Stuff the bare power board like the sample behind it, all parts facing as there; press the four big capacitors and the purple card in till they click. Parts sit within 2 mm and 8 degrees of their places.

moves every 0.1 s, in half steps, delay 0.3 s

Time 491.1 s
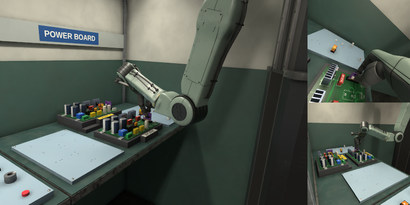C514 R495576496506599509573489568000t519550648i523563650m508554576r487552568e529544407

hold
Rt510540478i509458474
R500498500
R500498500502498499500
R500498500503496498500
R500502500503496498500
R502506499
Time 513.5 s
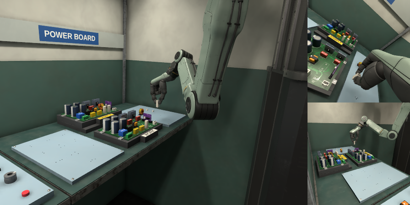C514 R508562508499600502423498563000t520544648i522569650m508554576r487552568e543543415

R480544434498502501500
R488554460
R493550483
R499536496
R500518500
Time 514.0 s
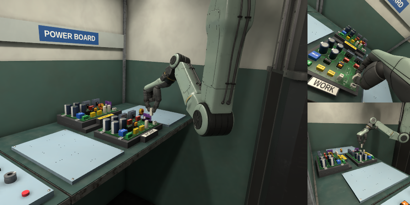C514 R500568484498600503423497564000t520544648i522569650m508554576r487552567e546547390

hold
hold
hold
hold
hold
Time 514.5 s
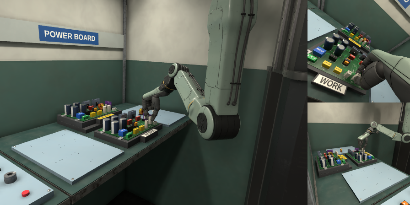C514 R499576481498600502423497564000t520544648i522569650m508554576r487552567e547546385

R501498502
hold
R500500500
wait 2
R500500500501498502500
R500504500502494503500
R502506499501494502500
R501508497500496500500
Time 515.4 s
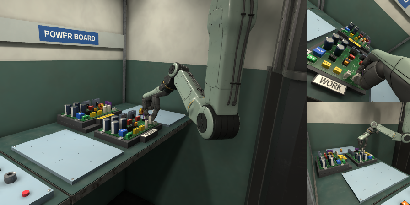C514 R499576482498600502423497564000t520544648i522569650m508554576r487552567e547546386

R499508498
R500508500
R500508500
R500508500
R500506500
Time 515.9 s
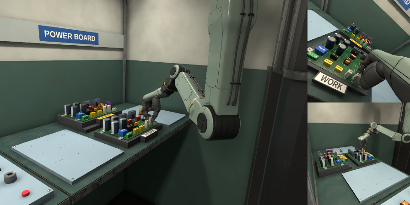C514 R499578481496600503421495561000t520544648i522569650m508554576r487552567e547546385

hold
hold
hold
hold
R500502500
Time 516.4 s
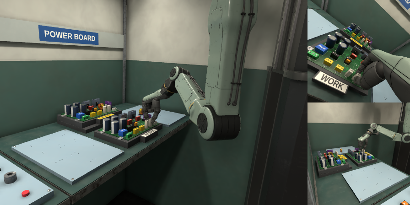C514 R499579481496600503421495561000t520544648i522569650m508554576r487552567e547546385

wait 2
Rt501508498i501491497
Rt500499500i500499500
Ri500501500
hold
Rt500500499i500501500
Rt500499500i500501500
Rt501498500i500502500
Ri500502499
Rt500499500i499502500m500500501r500499501
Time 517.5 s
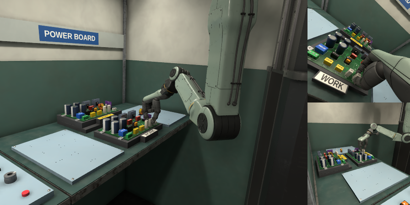C514 R499579481496600503421495561002t519542648i522571650m508554576r487552567e547546385

Rt499499500i499502500m500499506r500498505
R500486500t499499501m500499505r500497508
R500462500t500498501i500501500m500499508r500497508
R496448512m500500505r500499506
R492448534m500501505r500500504
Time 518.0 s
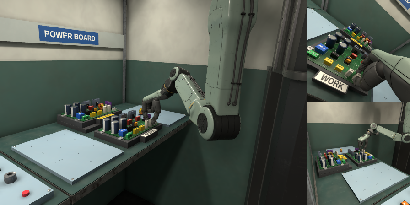C514 R499580481496600503421495561005t520540648i521574650m508553578r487551569e547546385

R485458560t500496500i499503500m500500503
R482474584499500498500i499504500m500500503
R479486598m500500502r500500501
R477496599499500498500t500498500m500500502
R477502599499500498500
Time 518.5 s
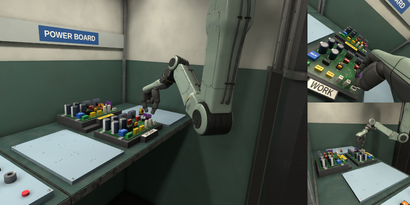C514 R498568489496600503421495561008t519537649i521575650m508553587r487549579e544546396

R477508599
R477514599502500499500
R477518599501500497500
R479522591
R484524576
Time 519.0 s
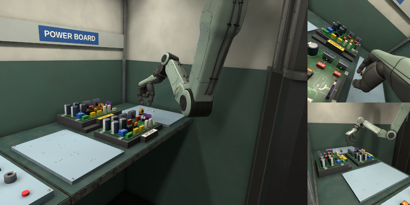C514 R491567516498600501421498561013t519534649i520578650m508553589r487549580e538541423

R489526555
R493526536502502499500
R498520518
R499510506
hold
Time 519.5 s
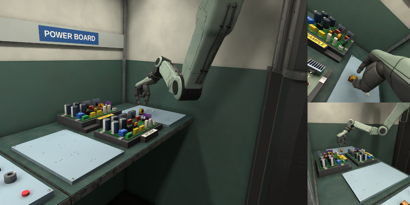C514 R486573539500600500421500561013t519533649i520578650m508553590r487549580e533531442

hold
R499522498
R500542500t500502500i500499500
R500542500500498500500t500506500i500495500
R500528500
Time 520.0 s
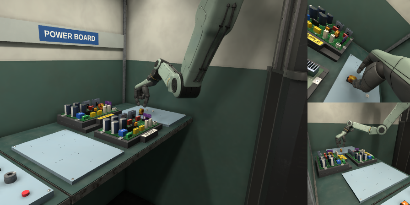C514 R486575541500600500421500561013t519533649i520578650m508553590r487549580e533530444

Rt500505500i500495500
R500502500t500504500i501495500
R500500500t500504500i501495500
Rt500503499i500496499
Rt501511496i501490496m500500497r500500497
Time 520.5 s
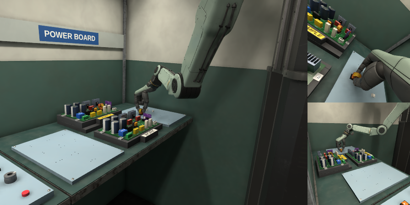C514 R486584541500600500421500561005t519539649i521574650m508553589r487549580e533530444

Rt502518494i503484494m500499496r500500496
R499496498t502519493i503483493
R499476498i503482494m500500496r500500497
R501456497500504500500t502518494m500500496r500500497
R501452487500516500500m500500496r500500497
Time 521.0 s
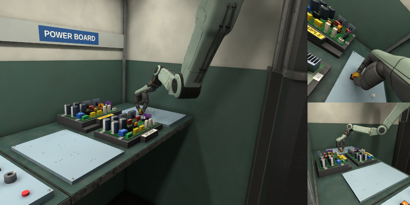C514 R486584541500600500421500561002t519541648i521571650m508553587r487549577e533530443

R501458476500530500500i503482493m500500496r500500497
R500460461500536500500m500500496r500501497
R501462451500536500500
R502466446500536500500m500501497r500501497
R501468444499538498500
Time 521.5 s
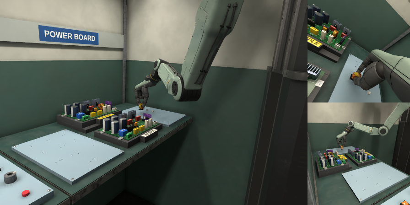C514 R486574539500600500429500570001t519542648i521571650m508552581r487549573e533533439

R501472444499538498500
R502476441499536498500m500501499r500502499
R502478438497536499500
R502480438497536499500
R501486437499536498500
